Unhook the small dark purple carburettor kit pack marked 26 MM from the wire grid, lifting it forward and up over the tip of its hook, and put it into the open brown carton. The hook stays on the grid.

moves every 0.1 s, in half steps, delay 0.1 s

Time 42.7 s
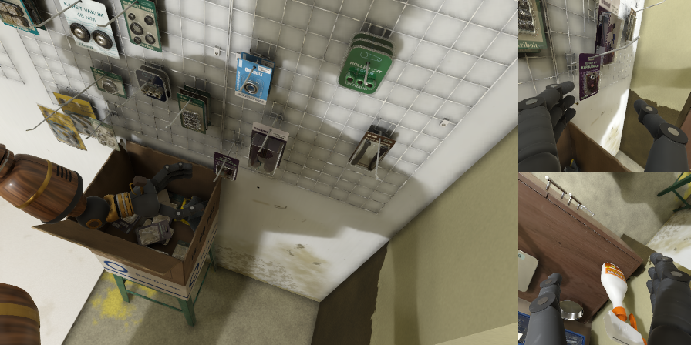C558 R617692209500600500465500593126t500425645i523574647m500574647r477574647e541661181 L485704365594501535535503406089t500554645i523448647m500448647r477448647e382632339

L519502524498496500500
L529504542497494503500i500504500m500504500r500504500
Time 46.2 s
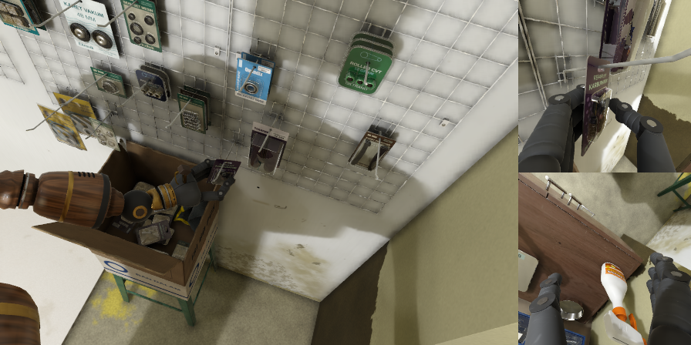C558 R617692209500600500465500593126t500425645i523574647m500574647r477574647e541661181 L506703375588507546546501411009t500515645i523488646m500489646r477489646e383655330

L482478439501496498500
L483478440
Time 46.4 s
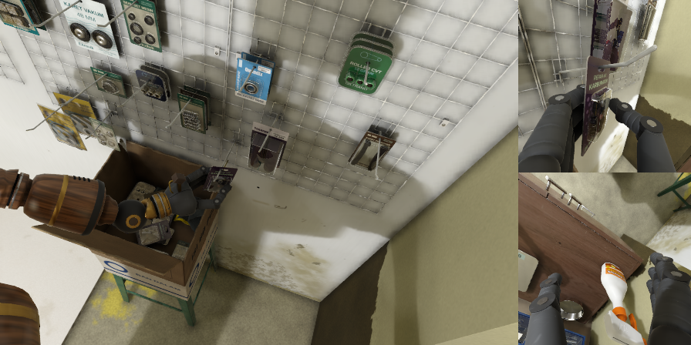C558 R617692209500600500465500593126t500425645i523574647m500574647r477574647e541661181 L504700367588506547548501412009t500515645i523488646m500489646r477489646e381651331

L486474446501498498500
L488470452501498498500
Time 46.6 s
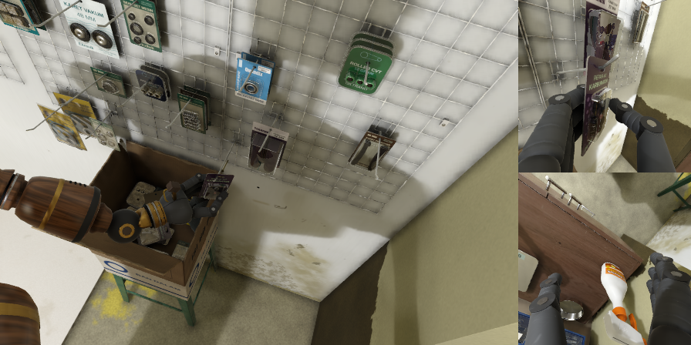C558 R617692209500600500465500594126t500425645i523574647m500574647r477574647e541661181 L502698360587506549549501413009t500515645i523488646m500489646r477489646e380648332

L489468457501498498500
L490468461501498498500
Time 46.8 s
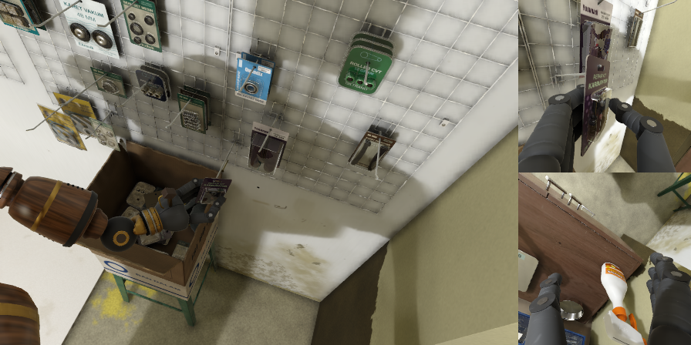C558 R617692209500600500465500593126t500425645i523574647m500574647r477574647e541661181 L500694355587505549549501413009t500515645i523488647m500489646r477489646e380644334

L492474469
L494480477
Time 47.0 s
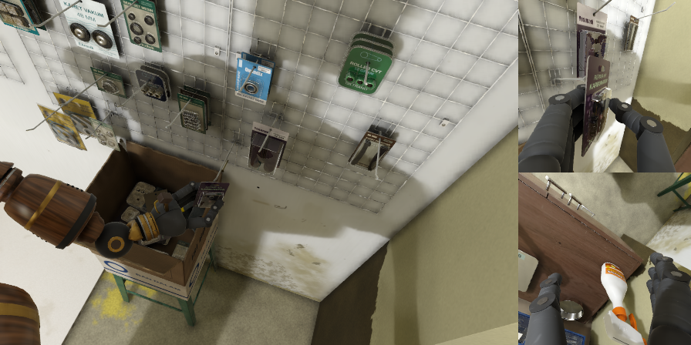C558 R617692209500600500465500593126t500425645i523574647m500574647r477574647e541661181 L499691351586504550550501413009t500515645i523488647m500489646r477489646e381639336

L497488486r500504498
hold
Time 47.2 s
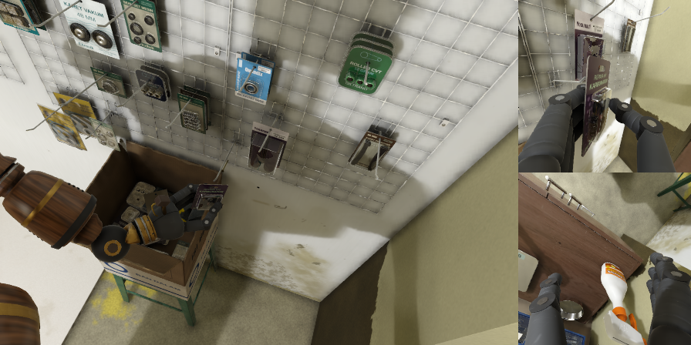C558 R617692209500600500465500593126t500425645i523574647m500574647r477574647e541661181 L499689349586504550550501413009t500515645i523488647m500489646r477489646e383635339

hold
hold
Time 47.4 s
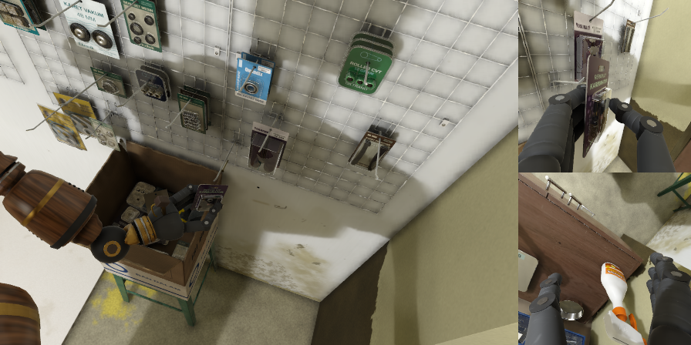C558 R617692209500600500465500593126t500425645i523574647m500574647r477574647e541661181 L499689349586504550550501414008t500515645i523488647m500489646r477490646e384634340

L496510499497500503500
L489524499493500504500
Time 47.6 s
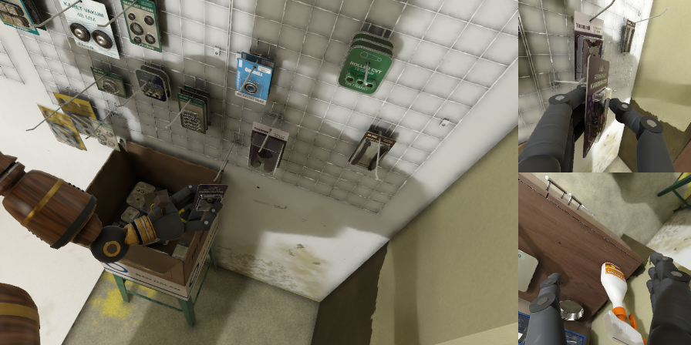C558 R617692209500600500465500593126t500425645i523574647m500574647r477574647e541661181 L499689349586504550550500413008t500515645i523488647m500489646r477490646e384634340

L480542501489502507500
L473558507487504512500
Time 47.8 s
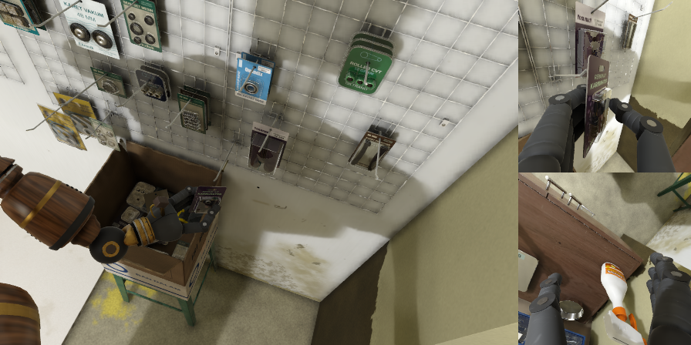C558 R617692209500600500465500593126t500425645i523574647m500574647r477574647e541661181 L497693349586507550550498414008t500515645i523488647m500489646r477490646e383635339

L469572516481504515500
L469580523478504518500
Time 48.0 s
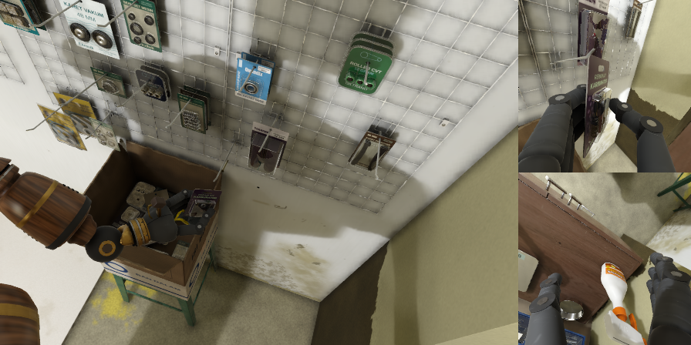C558 R617692209500600500465500593126t500425645i523574647m500574647r477574647e541661181 L494700350587514548549496413008t500515645i523488647m500489646r477490646e382635338

L469582531476504521500
L468582537476504521500
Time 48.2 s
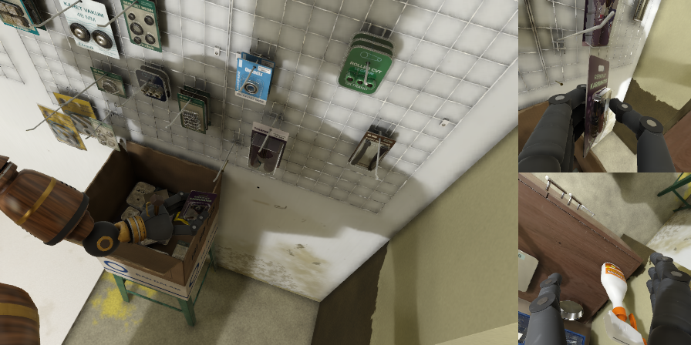C558 R617692209500600500465500593126t500425645i523574647m500574647r477574647e541661181 L491709353586524545548492413008t500515645i523488647m500489646r477490646e382634338

L469578539476504521500
L469574539474504521500
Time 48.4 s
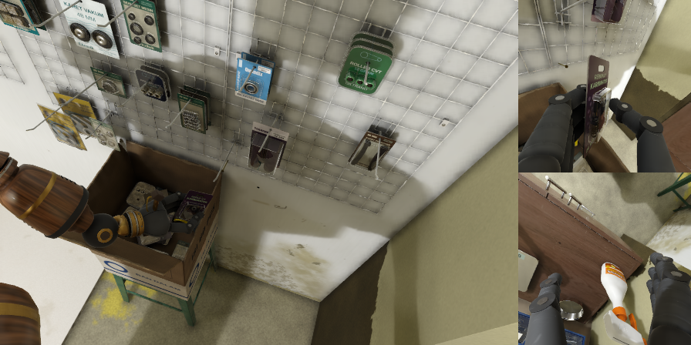C558 R617692209500600500465500593126t500425645i523574647m500574647r477574647e541661181 L488716356585532542547488413008t500515645i523488647m500489646r477490646e382633339

L468572537474502521500
L468568537475502523500
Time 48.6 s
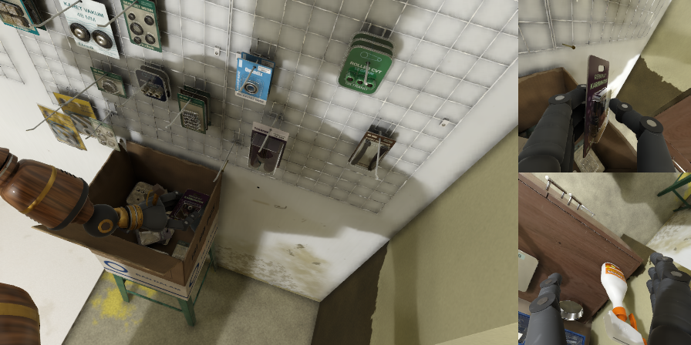C558 R617692209500600500465500593126t500425645i523574647m500574647r477574647e541661181 L484727361582545536547483413008t500515645i523488647m500489646r477490646e382634339

L471564532475502523500
L474560529477502522500
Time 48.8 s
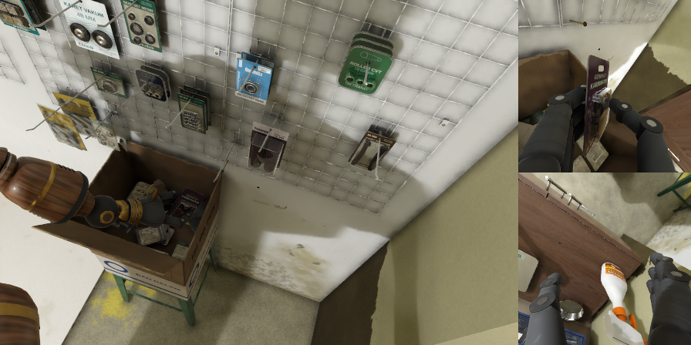C558 R617692209500600500465500593126t500425645i523574647m500574647r477574647e541661181 L480735365578555530548479415008t500515645i523488647m500489646r477490646e382636338

L476558527477502524500
L480554526479502524500
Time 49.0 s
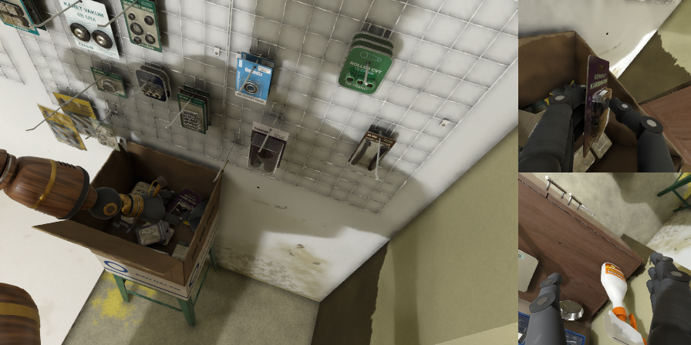C558 R617692209500600500465500593126t500425645i523574647m500574647r477574647e541661181 L477742368573563525550475417008t500515645i523488647m500489646r477490646e381640336

L483552523479502524500
L487552522480502526500
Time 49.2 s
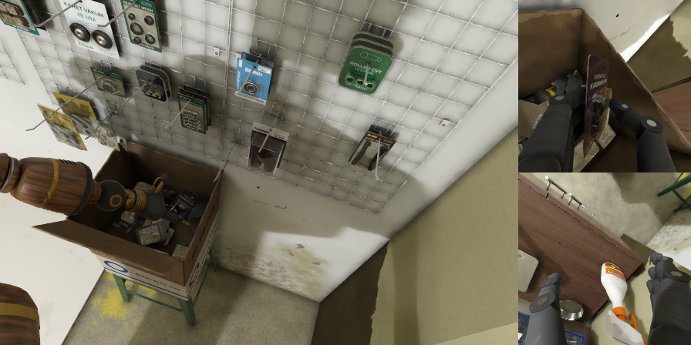C558 R617692209500600500465500593126t500425645i523574647m500574647r477574647e541661181 L476748370568571519551473418008t500515645i523488647m500489646r477490646e381645334

L489550521480502526500
L492550517480500526500
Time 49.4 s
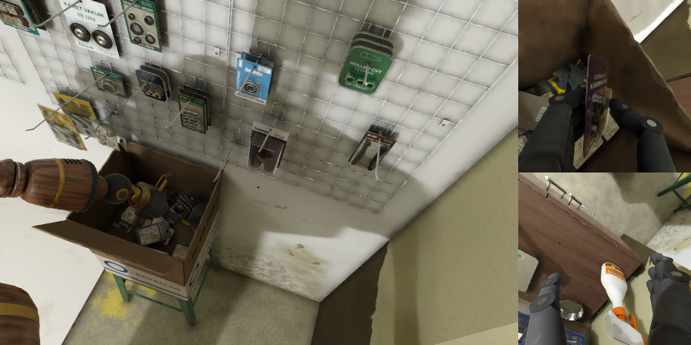C558 R617692209500600500465500593126t500425645i523574647m500574647r477574647e541661181 L475752372562577514552472420008t500515645i523488647m500489646r477490646e382651331

L496550516480500528500
L498550515481500530500
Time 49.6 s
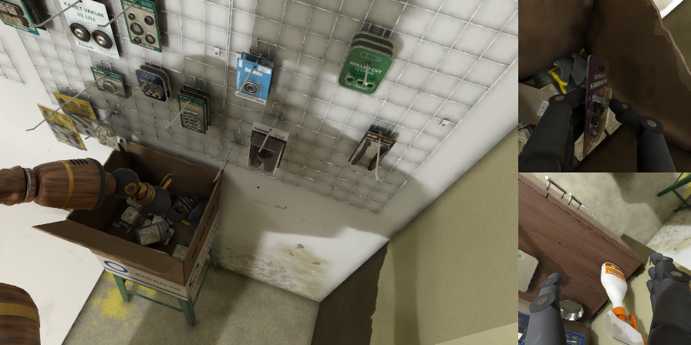C558 R617692209500600500465500593126t500425645i523574647m500574647r477574647e541661181 L474758374555583507555471422008t500515645i523488647m500489646r477490646e386659329

L499552513481500532500
L499552511482498534500
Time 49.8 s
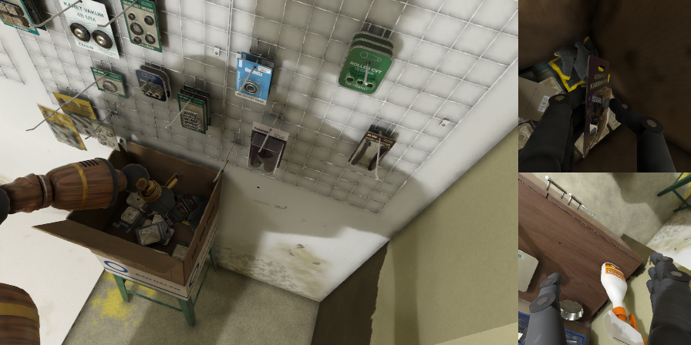C558 R617692209500600500465500593126t500425645i523574647m500574647r477574647e541662181 L473765376543590499559471424008t500515645i523488647m500489646r477490646e392666327

L500552508484498533500
L500552506486498533500
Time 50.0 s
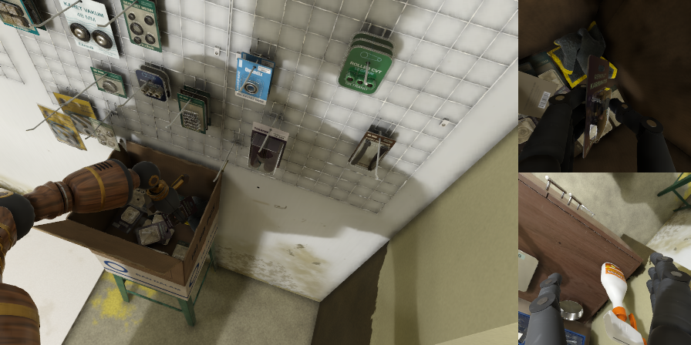C558 R617692209500600500465500593126t500425645i523574647m500574647r477574647e541662181 L473771377532595493563474427008t500515645i523488647m500489646r477490646e401673326

L499548502489498530500
L500542498492496525500
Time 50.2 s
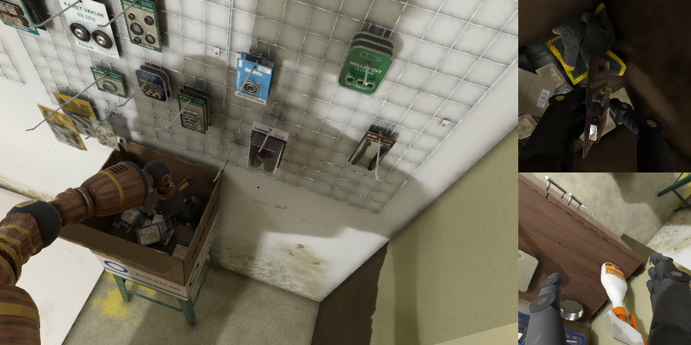C558 R617692209500600500465500593126t500425645i523574647m500574647r477574647e541662181 L473777377521597488566477429008t500515645i523488647m500489646r477490646e412678325

L499534496497496519500
L500526494500498515500i500505498
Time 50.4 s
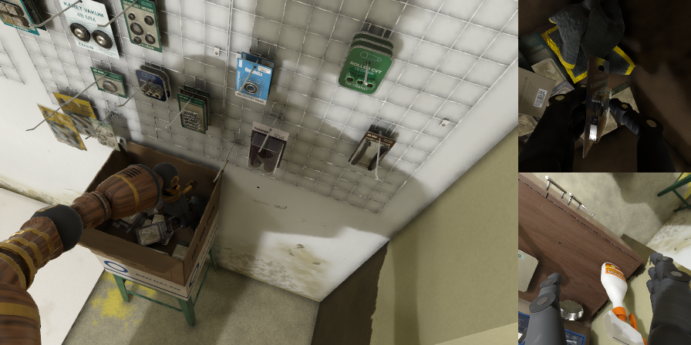C558 R617692209500600500465500593126t500425645i523574647m500574647r477574647e541662181 L472782377513598485569481430008t500515645i523488647m500489646r477490646e422680324

L499524494501498512500
L499522494501498512500
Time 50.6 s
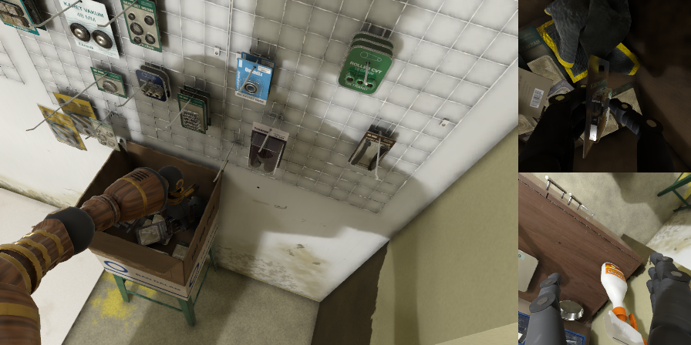C558 R617692209500600500465500593126t500425645i523574647m500574647r477574647e541662181 L472785376508599485570484431008t500515645i523489646m500489646r477490646e428681323

L500520494501500510500
L501518496502500508500
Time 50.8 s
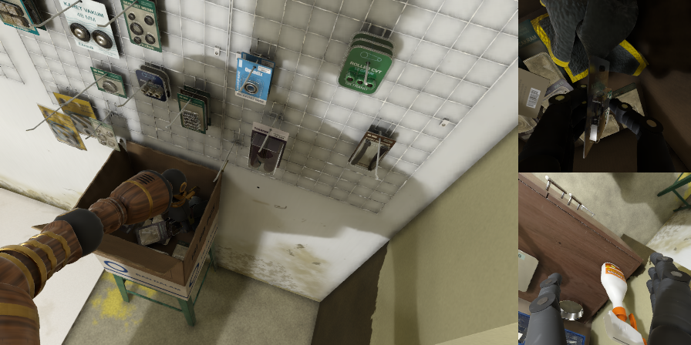C558 R617692209500600500465500593126t500425645i523574647m500574647r477574647e541662181 L472787375504599485571487431008t500515645i523489646m500489646r477490646e433681323

hold
hold
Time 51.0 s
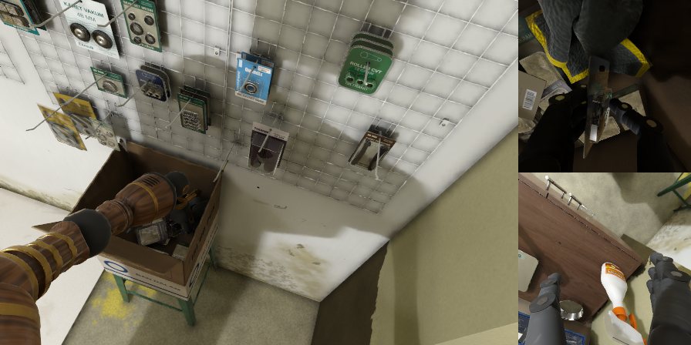C558 R617692209500600500465500593126t500425645i523574647m500574647r477574647e541661181 L472789375502599486571489431008t500515645i523489646m500489646r477490646e437681323

L498498500500500502500
hold
